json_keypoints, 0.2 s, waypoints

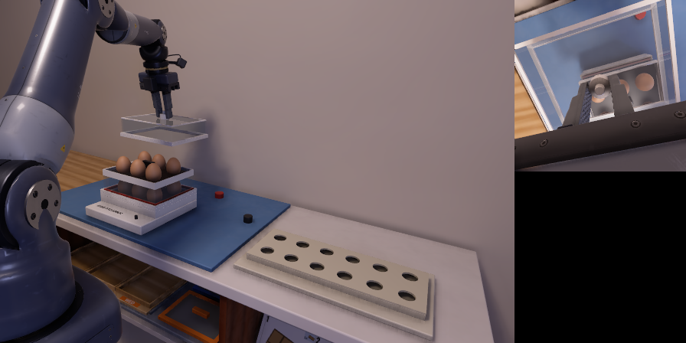R 615 240 283, 18 0 -98, 1 -100 1, 27. Base. Camera -139 -481 426, 85 44 -29, 48 -88 6
{"arm": {"points": [593.2, 240.0, 401.5, 614.9, 263.0, 283.4, 615.2, 216.0, 283.6]}, "base": [0.0, 0.0, 0.000]}

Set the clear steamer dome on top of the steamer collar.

{"arm": {"points": [535.9, 222.9, 408.1, 556.9, 241.5, 289.9, 557.2, 202.7, 290.2]}, "base": [0.0, 0.1, 0.000]}
